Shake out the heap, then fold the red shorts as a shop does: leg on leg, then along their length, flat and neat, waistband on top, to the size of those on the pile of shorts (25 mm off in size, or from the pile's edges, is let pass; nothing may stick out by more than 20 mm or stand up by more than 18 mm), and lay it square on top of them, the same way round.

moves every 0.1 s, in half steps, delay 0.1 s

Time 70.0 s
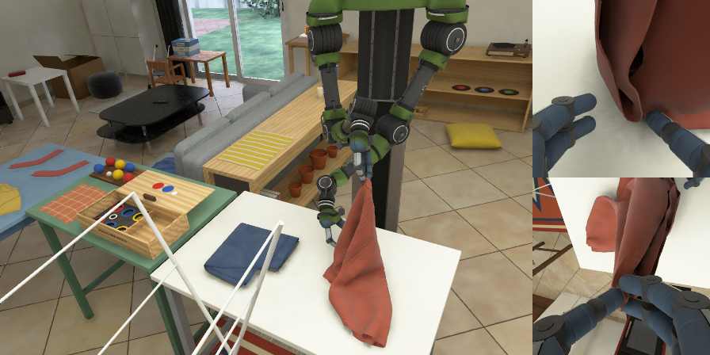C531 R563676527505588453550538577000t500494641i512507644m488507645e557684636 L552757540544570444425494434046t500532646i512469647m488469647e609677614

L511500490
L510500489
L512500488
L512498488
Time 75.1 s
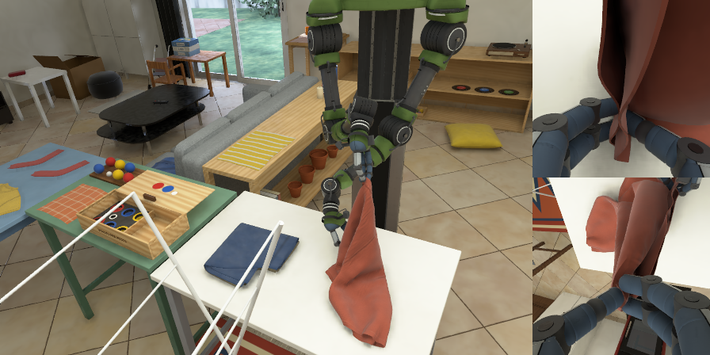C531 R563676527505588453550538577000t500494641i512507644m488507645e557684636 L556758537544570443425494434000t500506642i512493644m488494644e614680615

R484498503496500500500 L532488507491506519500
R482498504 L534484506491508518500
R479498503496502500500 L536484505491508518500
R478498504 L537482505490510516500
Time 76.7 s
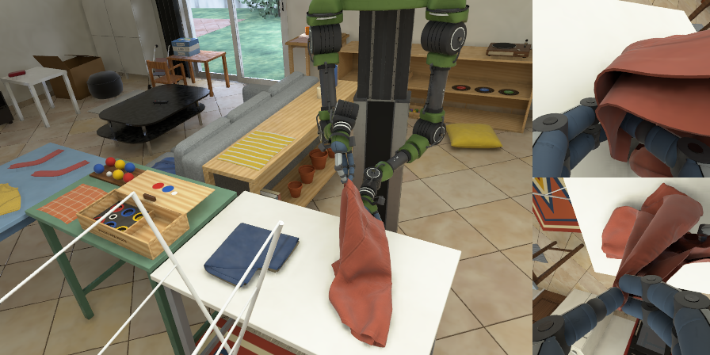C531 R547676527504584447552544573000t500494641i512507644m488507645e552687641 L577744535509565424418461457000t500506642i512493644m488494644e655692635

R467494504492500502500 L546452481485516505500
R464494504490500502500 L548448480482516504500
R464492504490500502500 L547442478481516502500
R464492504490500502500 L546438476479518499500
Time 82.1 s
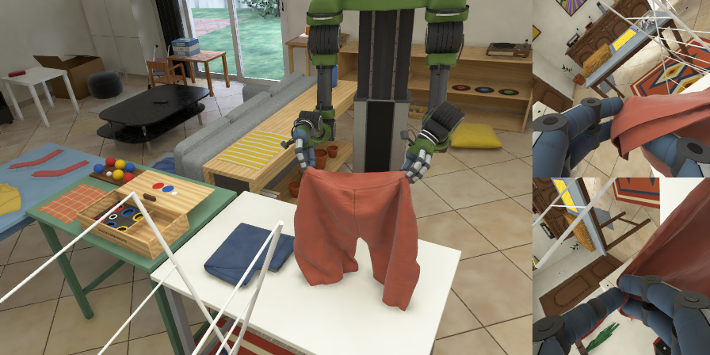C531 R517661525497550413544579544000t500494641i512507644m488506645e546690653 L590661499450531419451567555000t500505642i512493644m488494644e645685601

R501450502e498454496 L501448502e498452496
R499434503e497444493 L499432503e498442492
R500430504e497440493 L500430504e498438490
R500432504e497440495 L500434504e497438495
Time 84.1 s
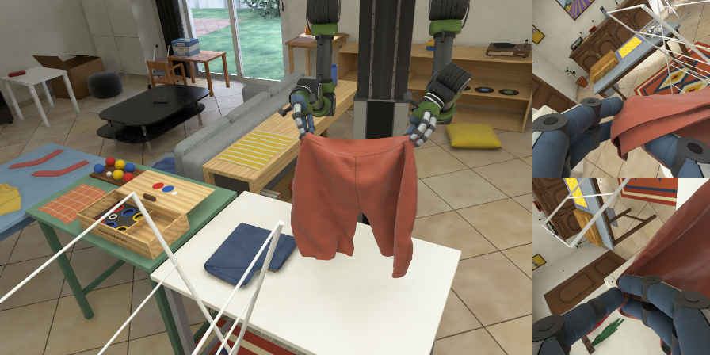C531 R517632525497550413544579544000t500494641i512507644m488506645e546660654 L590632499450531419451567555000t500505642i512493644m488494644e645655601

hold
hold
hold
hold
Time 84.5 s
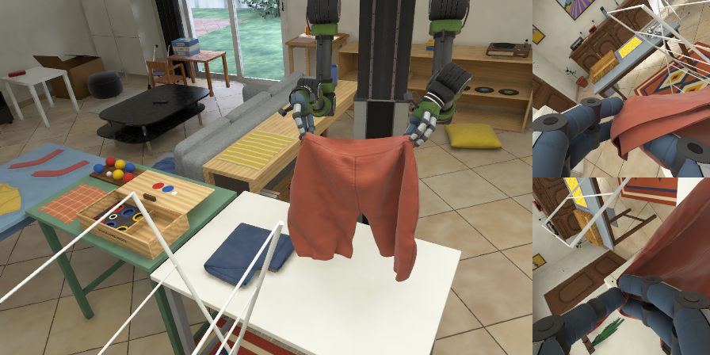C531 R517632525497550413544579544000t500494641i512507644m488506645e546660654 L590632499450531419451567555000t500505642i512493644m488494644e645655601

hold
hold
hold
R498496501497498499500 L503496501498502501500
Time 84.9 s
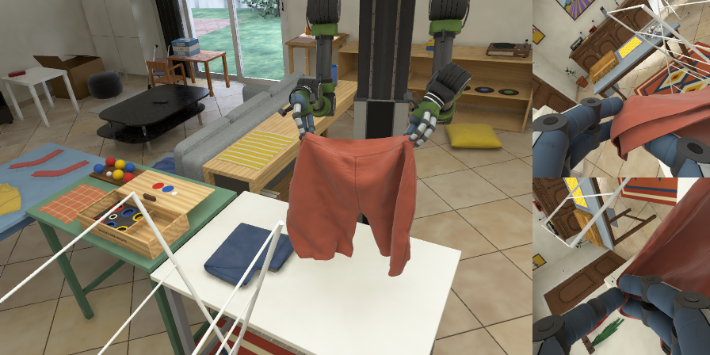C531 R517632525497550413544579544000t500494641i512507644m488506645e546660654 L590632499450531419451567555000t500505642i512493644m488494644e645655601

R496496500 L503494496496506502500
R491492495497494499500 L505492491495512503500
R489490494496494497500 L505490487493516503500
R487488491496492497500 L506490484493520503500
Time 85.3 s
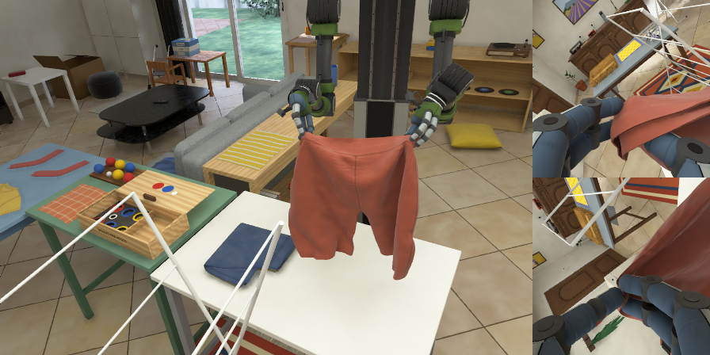C531 R516631524500549413543579544000t500494641i512507644m488506645e545660653 L590631498446528421453568556000t500505642i512493644m488494644e646655599

R485488492496492497500 L508488483490520502500
R485488492496492497500 L508488483490520502500
R486488493496492497500 L508488485490520502500
R489488494496492497500 L507488488491518504500
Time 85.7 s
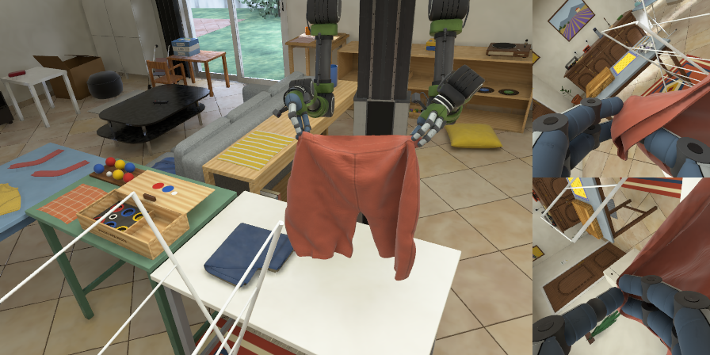C531 R513630522504548412542579545000t500494641i512507644m488506645e543660650 L591630495438524426458570558000t500505642i512493644m488494644e647654596

R489490496 L507490490493514503500
hold
hold
hold
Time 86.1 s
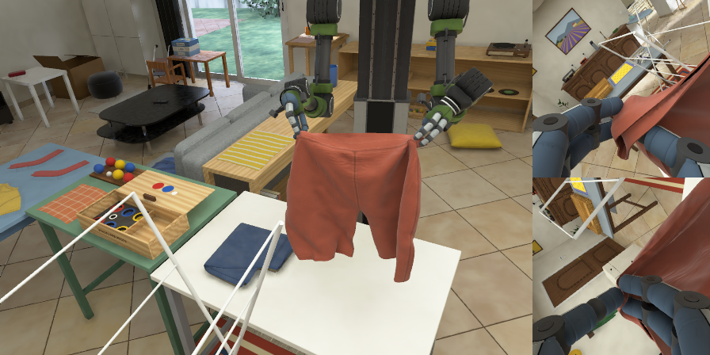C531 R512629521507547412542579545000t500494641i512507644m488506645e542659649 L591629493433521429461571558000t500505642i512493644m488494644e648653594

hold
hold
hold
R501498502
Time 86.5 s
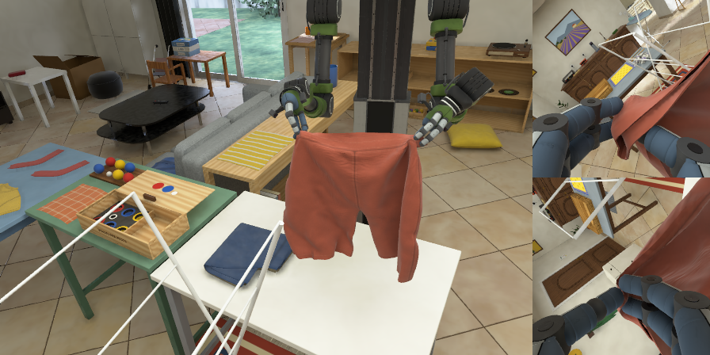C531 R512629521507547412542579545000t500494641i512507644m488506645e542659649 L591629493433521429461571558000t500505642i512493644m488494644e648653594

hold
hold
hold
hold
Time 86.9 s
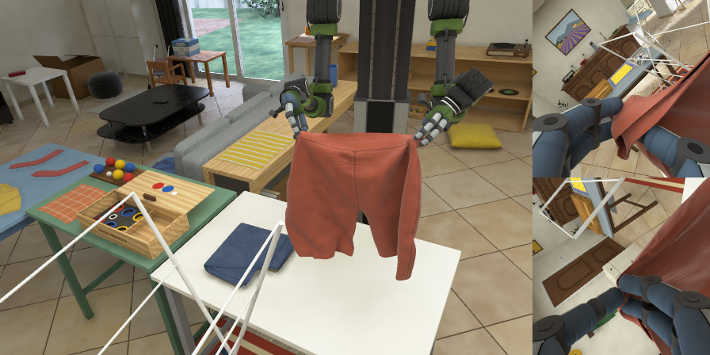C531 R512629521507547412542579545000t500494641i512507644m488506645e542659649 L591629493433521429461571558000t500505642i512493644m488494644e648653594

hold
hold
hold
hold
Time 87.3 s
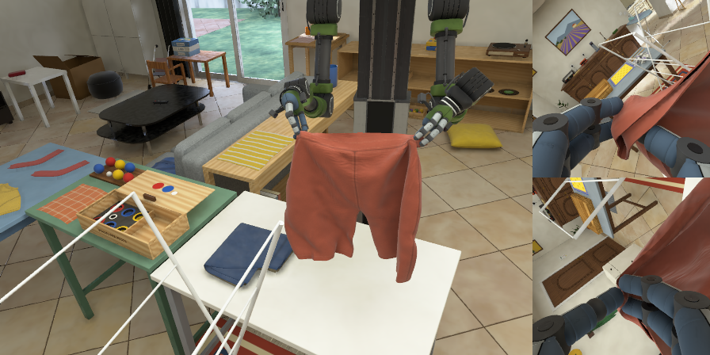C531 R512629521507547412542579545000t500494641i512507644m488506645e542659649 L591629493433521429461571558000t500505642i512493644m488494644e648653594

hold
hold
hold
hold
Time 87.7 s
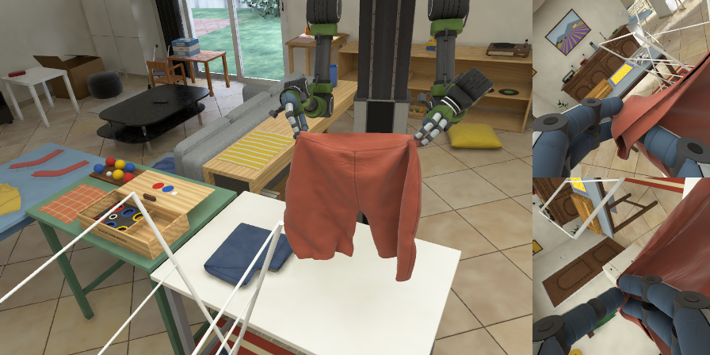C531 R512629521507547412542579545000t500494641i512507644m488506645e542659649 L591629493433521429461571558000t500505642i512493644m488494644e648653594

hold
hold
hold
hold
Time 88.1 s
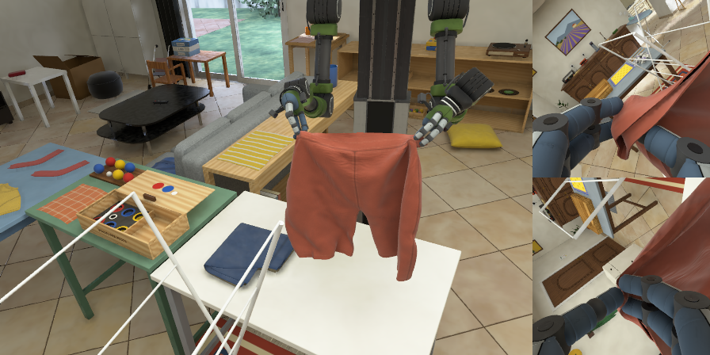C531 R512629521507547412542579545000t500494641i512507644m488506645e542659649 L591629493433521429461571558000t500505642i512493644m488494644e648653594

hold
hold
hold
hold
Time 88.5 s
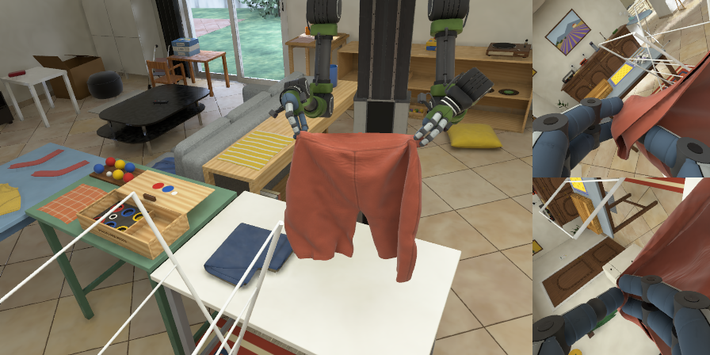C531 R512629521507547412542579545000t500494641i512507644m488506645e542659649 L591629493433521429461571558000t500505642i512493644m488494644e648653594

hold
hold
hold
hold
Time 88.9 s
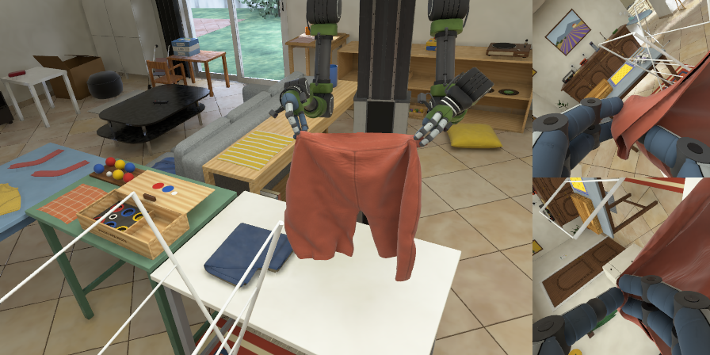C531 R512629521507547412542579545000t500494641i512507644m488506645e542659649 L591629493433521429461571558000t500505642i512493644m488494644e648653594

hold
hold
hold
hold
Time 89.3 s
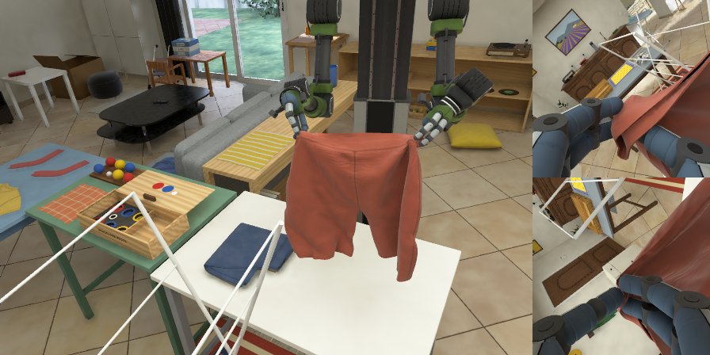C531 R512629521507547412542579545000t500494641i512507644m488506645e542659649 L591629493433521429461571558000t500505642i512493644m488494644e648653594

hold
hold
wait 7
R485430467 L491430467
R474384448 L487384444
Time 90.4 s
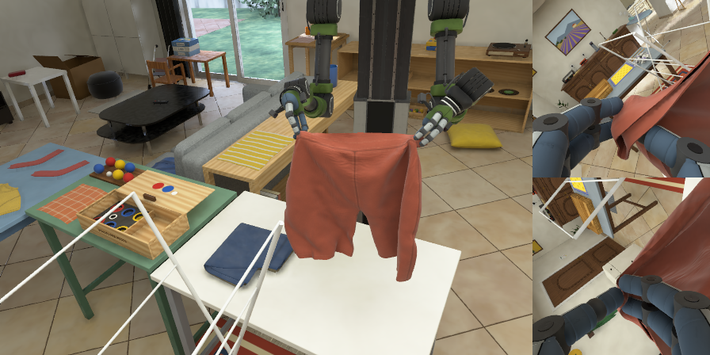C531 R512629521507547412542579545000t500494641i512507644m488507645e542659648 L591629493433521429461571558000t500505642i512493644m488494644e648652593

R489442496 L503442492
R520560577 L529560572
R524576579 L529576577
R501478506 L503478505
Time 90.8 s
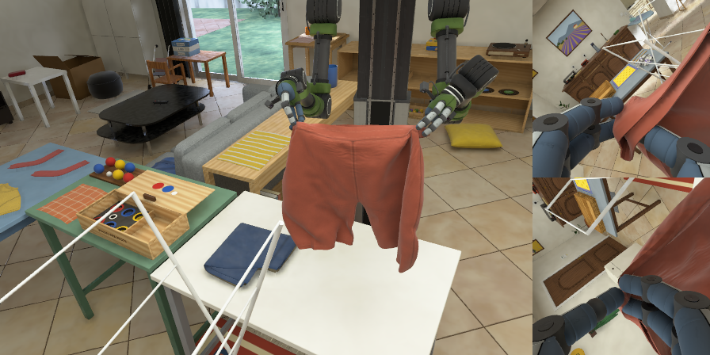C531 R510622518507547412542579545000t500494641i512507644m488506645e540657643 L591622490433521429461571558000t500505642i512493644m488494644e647649588

R478400444 L481400445
R491470476 L492470477
R517580550 L517580550
R515568546 L515566546
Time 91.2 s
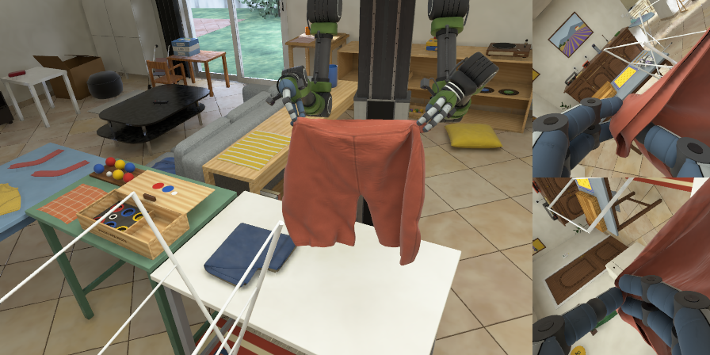C531 R510619519507547412542579545000t500494641i512507644m488506645e540658645 L591619491433521429461571558000t500505642i512493644m488494644e647650590

R492454484 L493454481
R478398439 L478400439
R488480464 L488480464
R502568508 L503568507
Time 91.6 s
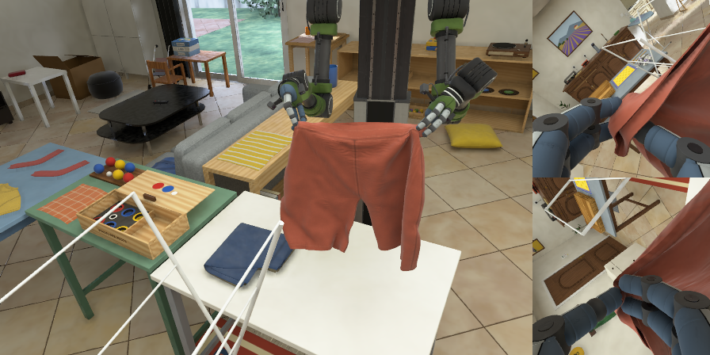C531 R511619520507546411542579544000t500494641i512507644m488506645e540657643 L592619492433520429460572557000t500505642i512493644m488494644e647649587

R511586532 L511584532
L512546536
hold
hold
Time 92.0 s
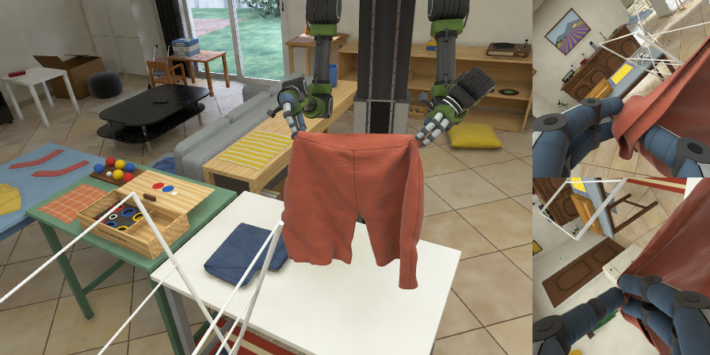C531 R511628521507547412542579545000t500494641i512507644m488506645e542659649 L592628493433521429461571558000t500505642i512493644m488494644e648653594

hold
hold
hold
hold
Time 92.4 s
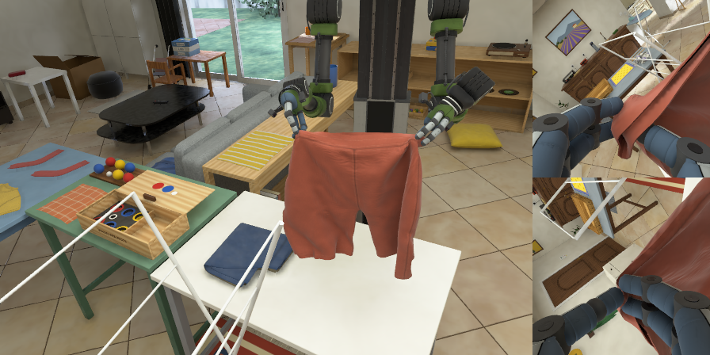C531 R511628522507547412542579545000t500494641i512507644m488506645e542659649 L592629493433521429461571558000t500505642i512493644m488494644e648653594

hold
hold
hold
hold
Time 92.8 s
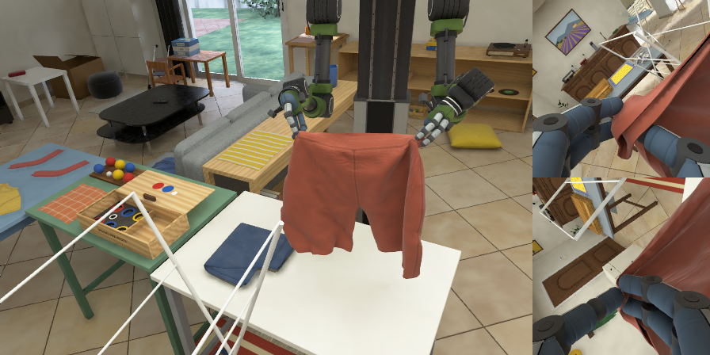C531 R511628522507547412542579545000t500494641i512507644m488506645e542659649 L592628493433521429461571558000t500505642i512493644m488494644e648653594

hold
hold
hold
hold
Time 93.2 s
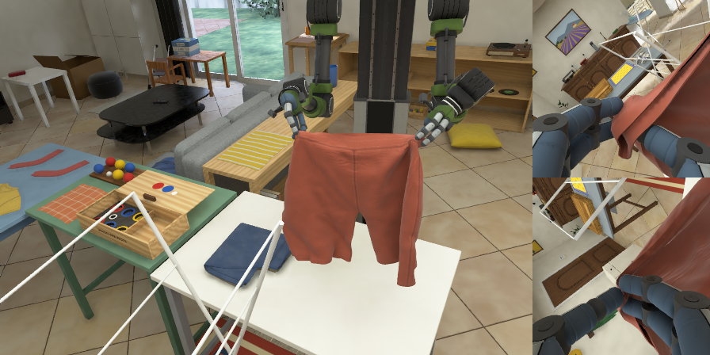C531 R511629521507547412542579545000t500494641i512507644m488506645e542659649 L592629493433521429461571558000t500505642i512493644m488494644e648653594

hold
hold
R500498504
hold
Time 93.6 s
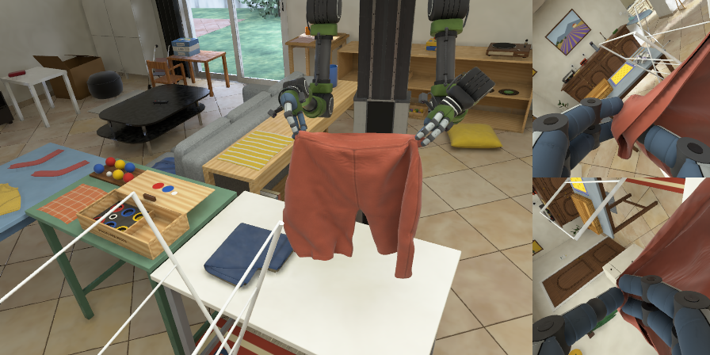C531 R511628521507547412542579545000t500494641i512507644m488506645e542659649 L592628493433521429461571558000t500505642i512493644m488494644e648653594

hold
hold
hold
hold
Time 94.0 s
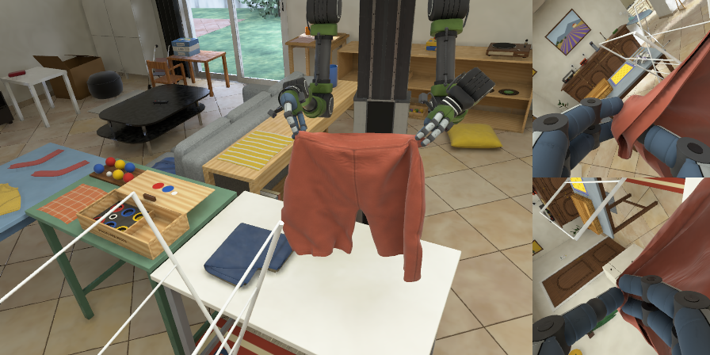C531 R511629521507547412542579545000t500494641i512507644m488506645e542659649 L592629493433521429461571558000t500505642i512493644m488494644e648653594

hold
hold
hold
hold
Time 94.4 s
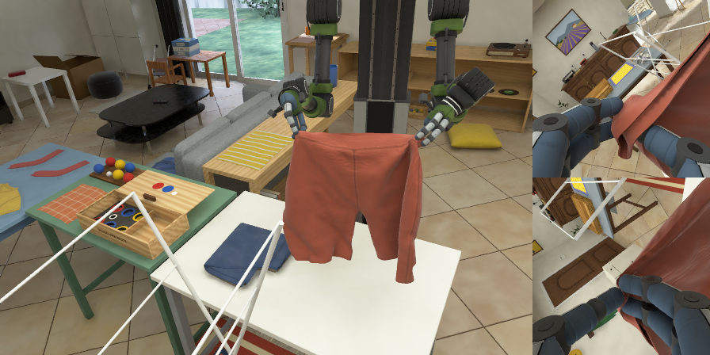C531 R511629522507547412542579545000t500494641i512507644m488506645e542659649 L592629493433521429461571558000t500505642i512493644m488494644e648653594

hold
hold
hold
hold
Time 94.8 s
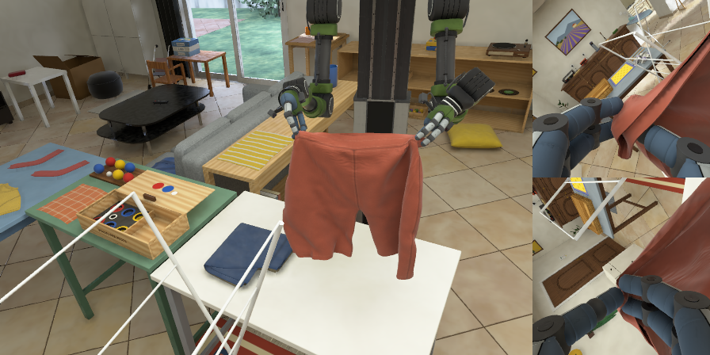C531 R511629521507547412542579545000t500494641i512507644m488506645e542659649 L592629493433521429461571558000t500505642i512493644m488494644e648653594

hold
hold
hold
hold
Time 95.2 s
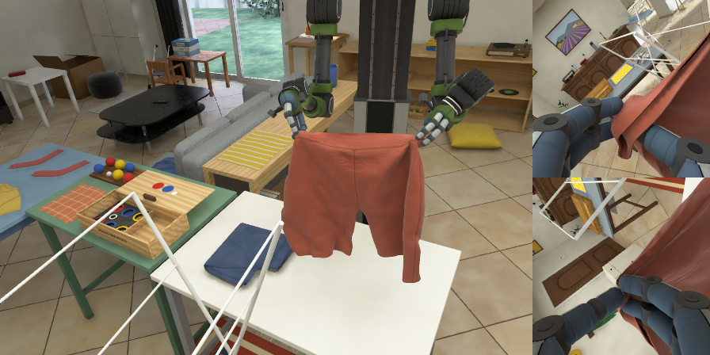C531 R511629521507547412542579545000t500494641i512507644m488506645e542659649 L592629493433521429461571558000t500505642i512493644m488494644e648653594

hold
hold
hold
hold
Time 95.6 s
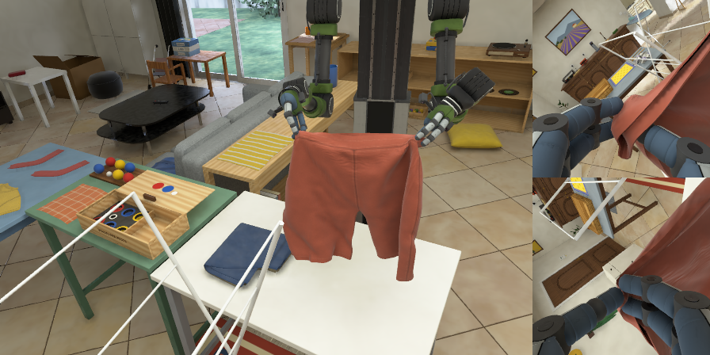C531 R511629521507547412542579545000t500494641i512507644m488506645e542659649 L592629493433521429461571558000t500505642i512493644m488494644e648653594

hold
hold
hold
hold
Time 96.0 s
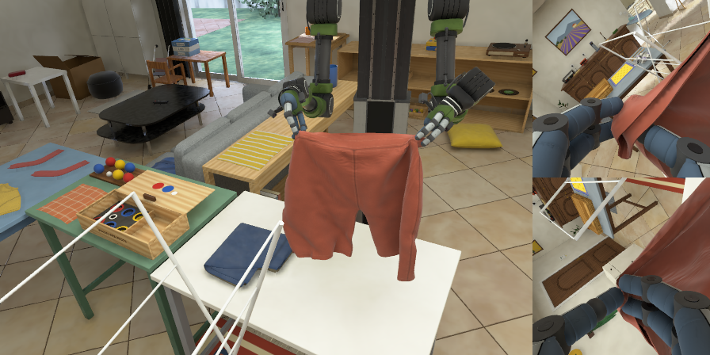C531 R511629521507547412542579545000t500494641i512507644m488506645e542659649 L592629493433521429461571558000t500505642i512493644m488494644e648653594

hold
hold
hold
hold
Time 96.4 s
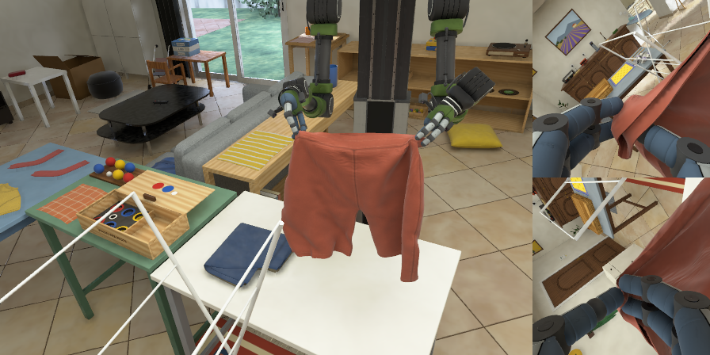C531 R511629521507547412542579545000t500494641i512507644m488506645e542659649 L592629493433521429461571558000t500505642i512493644m488494644e648653594

hold
hold
B502506495
B506518484
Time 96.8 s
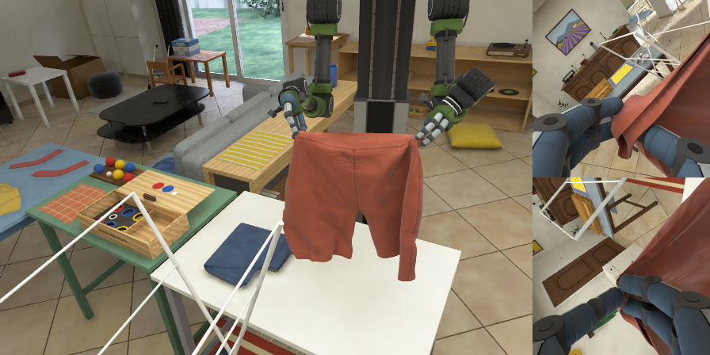C531 R511629522507547412542579545000t500494641i512507644m488506645e542659649 L592629493433521429461571558000t500505642i512493644m488494644e648653593

B511533470
B516545459
B519552453
B520554452
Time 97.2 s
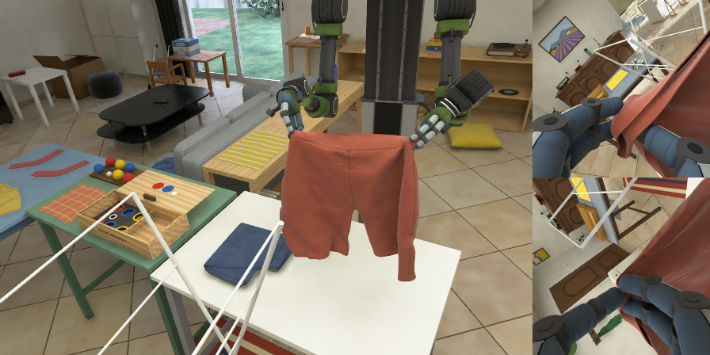C531 R508628523500546411546579541000t500494641i512507644m488506645e550659646 L587628488428521434465572560000t500505642i512493644m488494644e652653583

B518550455
B515541462
B510528473
L488492517 B505513486
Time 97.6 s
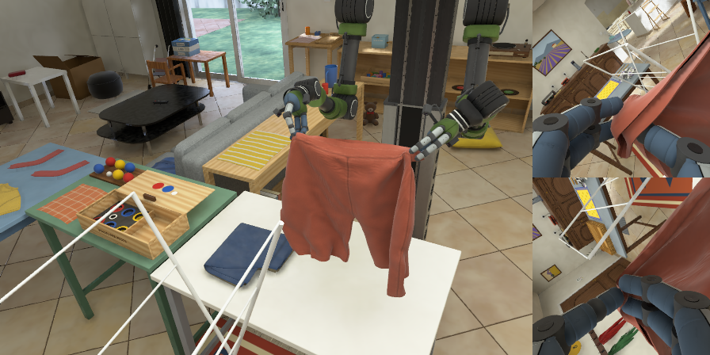C531 R509629519488547413550579536000t500494641i512507644m488506645e564659640 L583629475420521444473571565000t500505642i512493644m488494644e657653564

hold
hold
hold
hold
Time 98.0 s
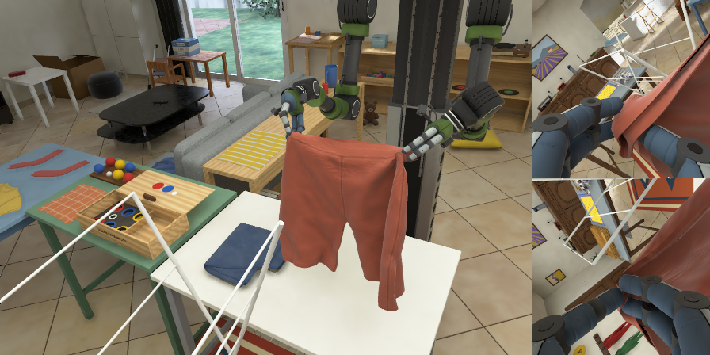C531 R506628523486547413551579534000t500494641i512507644m488506645e566659639 L578628477418521446475572565000t500505642i512493644m488494644e657653561

hold
hold
hold
hold
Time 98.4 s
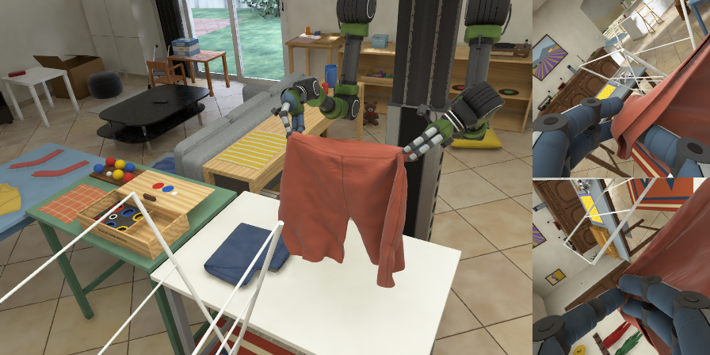C531 R507629521486547413551579534000t500494641i512507644m488506645e566659639 L579629475418521446475571565000t500505642i512493644m488494644e657653561

hold
hold
hold
hold
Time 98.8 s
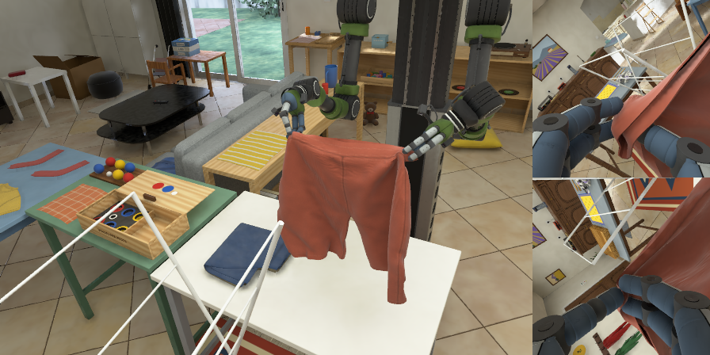C531 R507628522486547413551579534000t500494641i512507644m488506645e566659639 L579628476418521446475571565000t500505642i512493644m488494644e657653561

hold
hold
hold
hold
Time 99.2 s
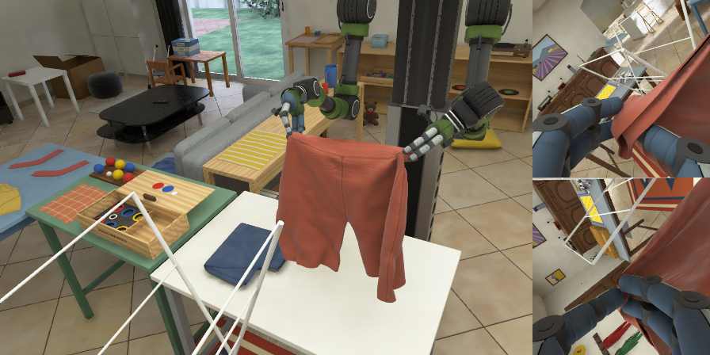C531 R507629521486547413551579534000t500494641i512507644m488506645e566659639 L579629475418521446475571565000t500505642i512493644m488494644e657653560

hold
hold
hold
hold
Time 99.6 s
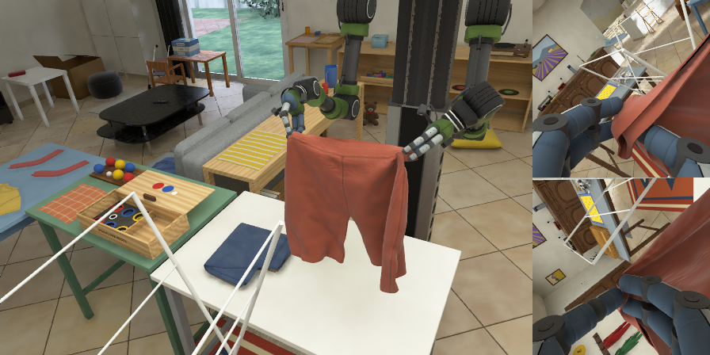C531 R507628522486547413551579534000t500494641i512507644m488506645e566659639 L579628476418521446475571565000t500505642i512493644m488494644e657653560

hold
hold
hold
hold
